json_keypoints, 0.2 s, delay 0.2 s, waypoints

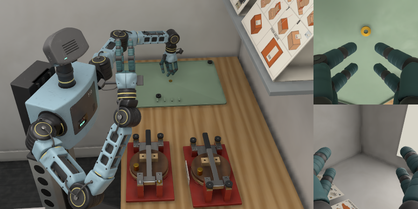R 349 -66 680, -25 61 75, 29 -70 66, 99, tips 19 -58 131, 19 58 131, -19 58 131, -19 -58 131. L 237 703 76, -6 -8 -99, 84 -55 -1, 25, tips 18 20 131, 19 -21 131, -19 -20 131, -19 21 131. Base. Camera 806 -1008 1282, -27 73 -63, 94 35 0
{"right": {"points": [379.9, -138.8, 589.3, 332.2, -24.5, 640.6, 366.5, -107.9, 719.0], "thumb": [18.6, -57.8, 130.9], "index": [18.6, 57.9, 131.3], "middle": [-18.6, 57.9, 131.0], "ring": [-18.6, -58.0, 131.1]}, "left": {"points": [244.1, 713.3, 195.1, 255.5, 691.2, 75.6, 218.1, 715.6, 75.9], "thumb": [18.4, 20.3, 131.0], "index": [18.6, -20.6, 130.8], "middle": [-18.6, -20.5, 131.1], "ring": [-18.6, 20.8, 130.8]}, "base": [0.0, 0.0, 0.000]}

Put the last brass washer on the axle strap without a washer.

{"right": {"points": [379.9, -138.9, 589.3, 332.2, -24.5, 640.5, 366.4, -107.9, 719.0], "thumb": [18.6, -58.2, 130.9], "index": [18.6, 57.8, 131.3], "middle": [-18.6, 57.3, 131.2]}, "left": {"points": [244.5, 713.9, 146.4, 256.0, 691.6, 26.9, 218.4, 716.1, 27.2], "thumb": [18.4, 21.2, 131.4], "index": [18.6, -20.6, 131.3], "middle": [-18.6, -20.0, 131.3], "ring": [-18.6, 21.0, 130.9]}, "base": [0.4, -0.6, 0.000]}
